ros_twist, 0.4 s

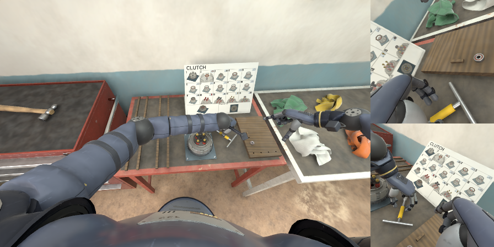R 483 -365 978, -8 36 -93, 82 55 14, 71, tips 15 -12 123, 15 105 124, 6 43 77, -10 41 66, -21 39 60. L 523 -187 851, 0 0 -100, -79 61 0, 32, tips 15 -24 124, 24 -70 125, 6 -71 125, -9 -40 66, -21 -39 60. Base. Camera 122 6 1476, 58 5 -82, 8 -100 0

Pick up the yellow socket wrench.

right_twist: {linear: {x: 0.000, y: 0.000, z: 0.000}, angular: {x: 0.00, y: 0.00, z: 0.00}}
right_gripper: {position: 0.071}
right_thumb: {thumb_x: 0.000, thumb_y: 0.000, thumb_z: 0.000}
right_index: {index_x: 0.000, index_y: 0.000, index_z: 0.000}
right_middle: {middle_x: 0.000, middle_y: 0.000, middle_z: 0.000}
right_ring: {ring_x: 0.000, ring_y: 0.000, ring_z: 0.000}
right_little: {little_x: 0.000, little_y: 0.000, little_z: 0.000}
left_twist: {linear: {x: 0.000, y: 0.000, z: -0.021}, angular: {x: 0.00, y: 0.00, z: 0.00}}
left_gripper: {position: 0.032}
left_thumb: {thumb_x: 0.000, thumb_y: 0.000, thumb_z: 0.000}
left_index: {index_x: 0.000, index_y: 0.000, index_z: 0.000}
left_middle: {middle_x: 0.000, middle_y: 0.000, middle_z: 0.000}
left_ring: {ring_x: 0.000, ring_y: 0.000, ring_z: 0.000}
left_little: {little_x: 0.000, little_y: 0.000, little_z: 0.000}
cmd_vel: {linear: {x: 0.000, y: 0.000}, angular: {z: 0.000}}
